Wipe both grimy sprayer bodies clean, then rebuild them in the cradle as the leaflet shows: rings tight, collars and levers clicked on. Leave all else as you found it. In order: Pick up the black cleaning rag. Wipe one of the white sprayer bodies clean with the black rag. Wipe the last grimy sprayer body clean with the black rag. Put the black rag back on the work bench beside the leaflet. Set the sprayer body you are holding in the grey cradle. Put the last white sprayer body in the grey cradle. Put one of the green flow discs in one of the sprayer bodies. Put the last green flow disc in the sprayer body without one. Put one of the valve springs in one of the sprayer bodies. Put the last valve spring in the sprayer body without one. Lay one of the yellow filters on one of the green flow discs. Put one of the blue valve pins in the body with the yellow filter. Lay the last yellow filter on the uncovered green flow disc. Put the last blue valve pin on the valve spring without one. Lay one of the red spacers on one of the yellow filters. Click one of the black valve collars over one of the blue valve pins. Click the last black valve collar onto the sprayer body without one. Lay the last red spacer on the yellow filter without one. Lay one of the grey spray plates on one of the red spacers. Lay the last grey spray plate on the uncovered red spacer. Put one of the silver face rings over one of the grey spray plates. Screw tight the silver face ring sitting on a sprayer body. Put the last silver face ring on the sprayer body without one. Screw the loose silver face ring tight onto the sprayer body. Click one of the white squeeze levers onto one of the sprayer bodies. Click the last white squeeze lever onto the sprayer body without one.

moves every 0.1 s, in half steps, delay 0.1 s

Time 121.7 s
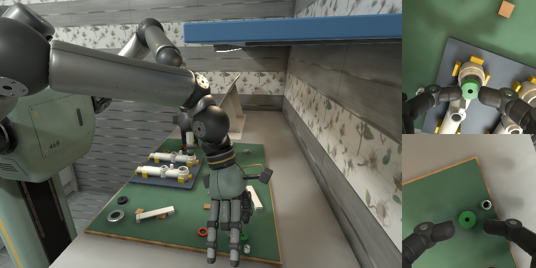C521 R523589337529592474453490412029t500476629i523603629m500523630r477602629e438500324 L490580415500600500507500400016t500519629i523417643m500485631r477417643e452483477

R501522498t500502499m500497499r500500501e512524496 L500506500
R498510499t500505498i500498502m500493497r500495504 L497504501
R498502499t500499500i500503497m500500501r500499500 L496502500
Rt500503499i500502498m500495499r500499501 L497502501
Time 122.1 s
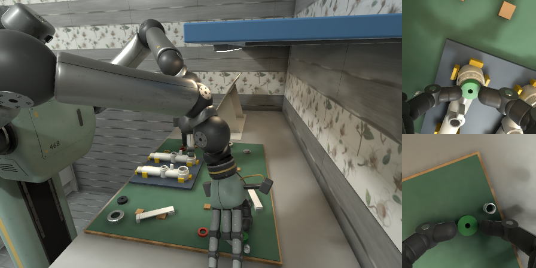C521 R524593336529592474453490412020t500479628i523599633m500517628r477599632e440503323 L490581415500600500507500400016t500519629i523417643m500485631r477417643e452484477

Rt500499501i500504496m500504502r500503497 L497504501
Ri500503498
Ri500503498 L498500499
Ri500504496
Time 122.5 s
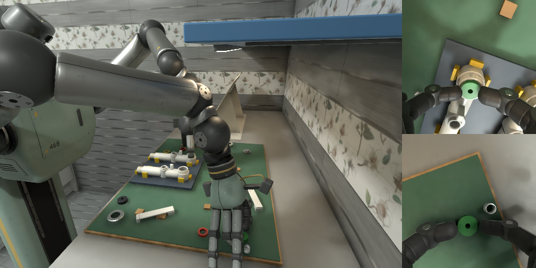C521 R524593336529592474453490412024t500478628i523600631m500520630r477602629e440503323 L490582415500600500507500400016t500519629i523417643m500485631r477417643e453484477

Ri500502498
Ri500503497
Ri500503497
Ri500504496 L498498499
hold
Ri500503498 L496498498
hold
L498500499
